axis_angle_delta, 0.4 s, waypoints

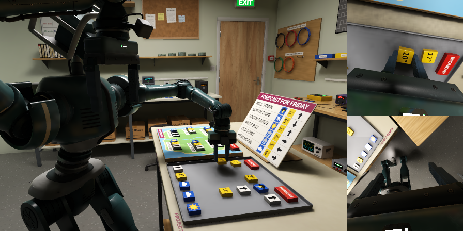R 358 -213 366, 0 0 -100, 0 -100 0, 110. L 471 311 40, 1 0 -100, 89 47 1, 35. Base. Camera 648 -583 433, -40 89 -22, 92 40 -2

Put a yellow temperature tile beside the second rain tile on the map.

right position: 0.0 0.0 0.0
left position: -3.9 3.4 3.5; rotation: 0.00 0.00 1.00 0.5; gripper: 2.7
base: 0.0 0.0 0.0
